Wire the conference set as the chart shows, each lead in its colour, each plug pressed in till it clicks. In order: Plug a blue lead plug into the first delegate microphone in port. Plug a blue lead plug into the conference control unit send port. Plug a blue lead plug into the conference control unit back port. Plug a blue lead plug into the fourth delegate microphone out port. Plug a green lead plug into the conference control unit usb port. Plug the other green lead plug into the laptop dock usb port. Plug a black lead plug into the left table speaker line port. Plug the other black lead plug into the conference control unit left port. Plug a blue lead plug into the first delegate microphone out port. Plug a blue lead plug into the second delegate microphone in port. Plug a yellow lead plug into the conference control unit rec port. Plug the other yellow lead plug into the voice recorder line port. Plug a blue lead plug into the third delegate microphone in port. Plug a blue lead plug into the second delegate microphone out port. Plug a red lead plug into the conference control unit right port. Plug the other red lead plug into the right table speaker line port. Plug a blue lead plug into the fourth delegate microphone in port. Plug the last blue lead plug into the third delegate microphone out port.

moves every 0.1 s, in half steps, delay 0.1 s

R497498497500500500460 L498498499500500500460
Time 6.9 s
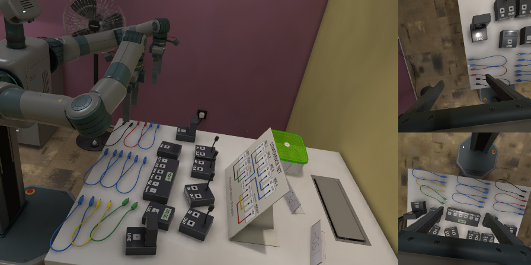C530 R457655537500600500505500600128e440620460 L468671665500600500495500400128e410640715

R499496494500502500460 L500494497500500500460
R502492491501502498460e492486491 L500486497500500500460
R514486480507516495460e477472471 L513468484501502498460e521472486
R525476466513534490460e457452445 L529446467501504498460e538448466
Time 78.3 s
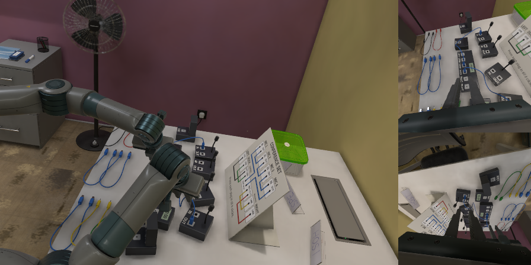C530 R514667441520582553406500535024e449665364 L487683508507582557599500487024e402629501

L490422458
L492452475
L495478491
hold
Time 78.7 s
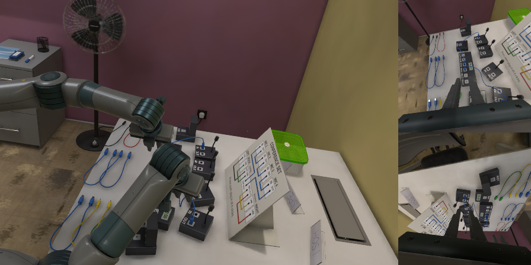C530 R514667441520582553406500535024e449665364 L486668499507582557599500488024e403621494

hold
hold
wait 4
R497498500500500500506 L497492497500500500506
R496492499 L498480493
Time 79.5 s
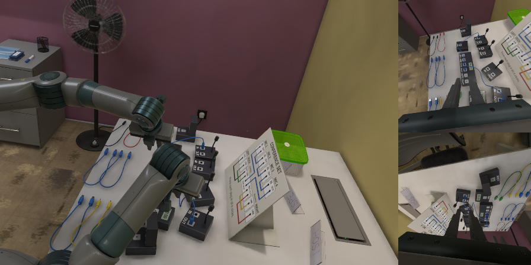C530 R514667441520582553406500535024e449665364 L486667499507582557599500488024e403621494

R485470490499492494500e502492501 L506458492502504501500
R474444481497484487500 L516440493502510504500
R462438480496466473500 L520438498503532515500
R454450483492450462500 L514448501507554526500
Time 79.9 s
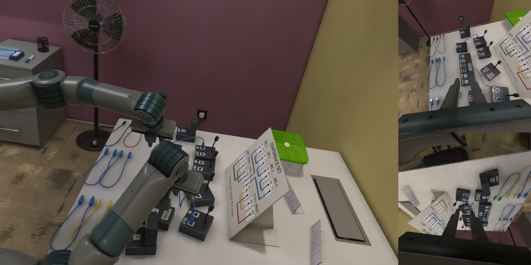C530 R513663440520582554405503532030e450664363 L488661498507582557599502486030e403618489

R451470494491438454500 L507462503511570537500
R450480501489434450500e503500448 L505470504513576541500e490482510
R452488505488434449500e500502446 L502476501514580543500e490480518
R452492505487434446500 L498478499514580543500e488480524
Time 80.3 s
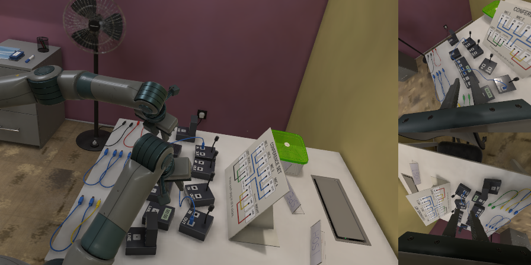C530 R505656438523579557404529498030e450664356 L490654497512581558584522451030e403613488

R451496509486432445500 L497480495517582542500e489480527
R452502515487432443500 L495484496519580544500
R454506519485432442500 L495486496522582543500
R452508521484432441500 L494486495523580545500
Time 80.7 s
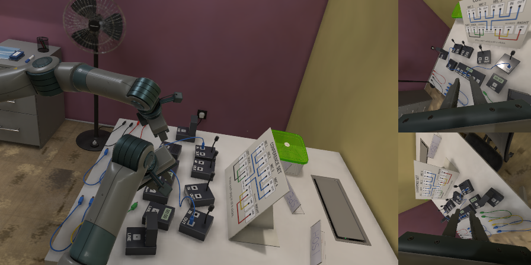C530 R497655439526576560429557459030e449665348 L491650497520579558542546422030e400609493

R454510522485434439500 L492488494525580546500
R453514526485434439500 L489490494526578544500
R453520529484436438500 L491492492529578544500e485482521
R455522530482436436500 L489494491529578544500
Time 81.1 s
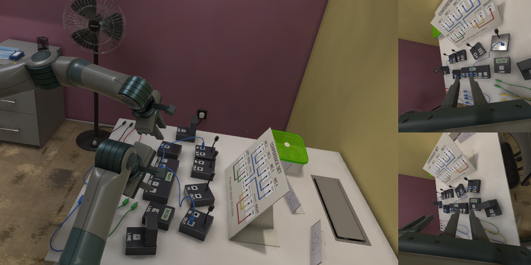C530 R489658443528572564476570432030e448668343 L490648496527577558487562423030e397606499

R455526533482438436500 L488496490530578545500
R455530536481440438500 L486496489531578544500
R456536539482442439500 L486500489534576543500
R456542541482444439500 L486502489537576543500
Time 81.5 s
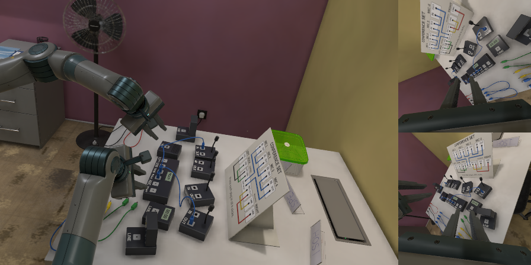C530 R482662449530568567530560426030e447671340 L488648494535574557438564454030e394602503

R458550546484446441500 L484506487537574543500
R458558548483450442500 L481508485540574543500e485482516
R460568552483454445500 L478512482540572543500
R460578555485458449500 L477516481543572543500
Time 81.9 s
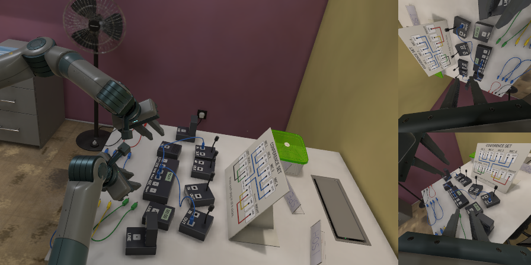C530 R475671456532564570571533438030e445676340 L486649491542571556413549503030e392600507

R461596561487464456500 L475522480543570543500
R464612566491472464500 L473530476542568540500
R469630567495482478500 L471540476536558535500
R474638564 L469544475530546527500
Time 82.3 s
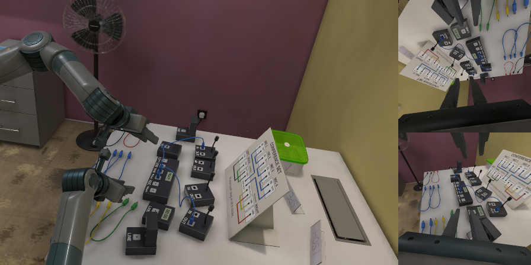C530 R468688467533561572589505455030e442684343 L482653487548568555416518551030e389597509

R481638555 L471546479519526515500
R487626544 L475544480509512508500e507512498
R495604532500500500500 L482536488e508512496
R499578520 L488524493
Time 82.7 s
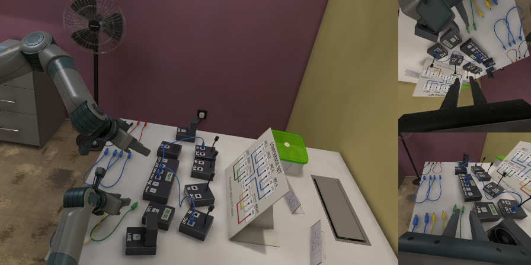C530 R465712477533560573591500459030e435699348 L478661483552566554428500569030e389598510

R500548513 L493512497
R501524506
R499508502
hold
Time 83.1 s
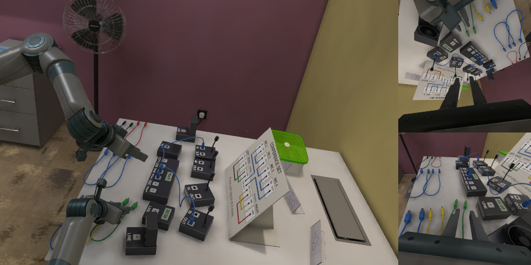C530 R465723480533560573591500459030e432704350 L477664482552566554428500569030e390599510

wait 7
R499498502 L498496499
hold
hold
R499498502
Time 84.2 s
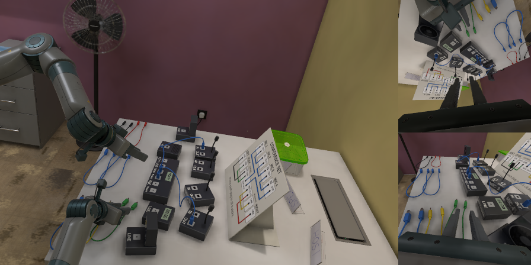C530 R465724480533560573591500459030e432704350 L477664482552566554428500569030e390599510

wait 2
R502498507500500500491
R506498518
R515502535
R522510552
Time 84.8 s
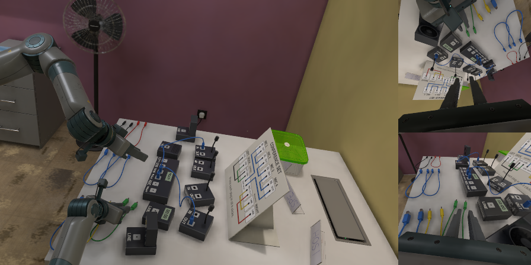C530 R466724481533560573591501459021e432704351 L477664482552566554428500569030e390599510

R526522560500500497500
R526532557500502497500
R520538545
R514538530e495506532
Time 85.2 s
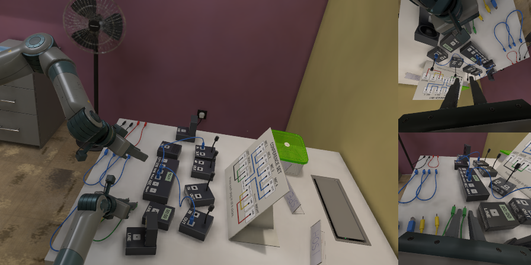C530 R470728491533560573591500459021e432704361 L477664482552566554428500569030e390599510

R507530516
R504518508
hold
hold
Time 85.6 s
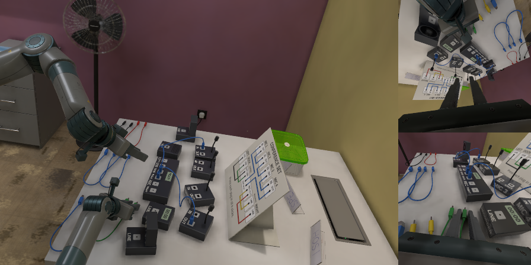C530 R473733495534560572591500458021e431705364 L477664482552566554428500569030e390599510

R500500500500500500479
L499500502
hold
hold
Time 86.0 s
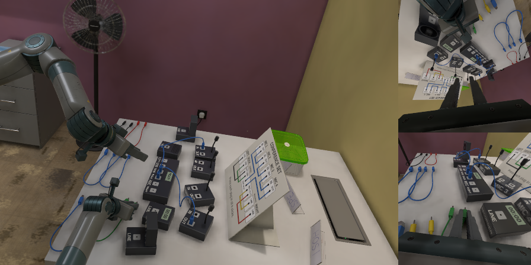C530 R473733495533560573591500458011e431705364 L477664482552566554428500569030e390599510

hold
hold
R497492500
R497480500
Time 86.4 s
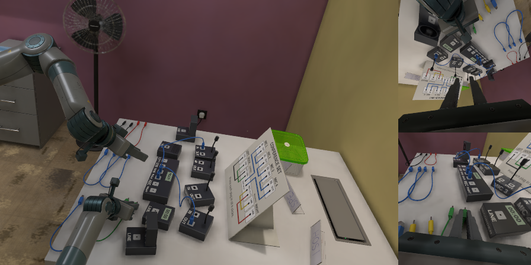C530 R473733495533560573591500458011e431705364 L477664482552566554428500569030e390599510

R494444498 L498496499
R492410494 L495490503
R493380484500498500500 L481468523
R498372477497494500500 L461452551
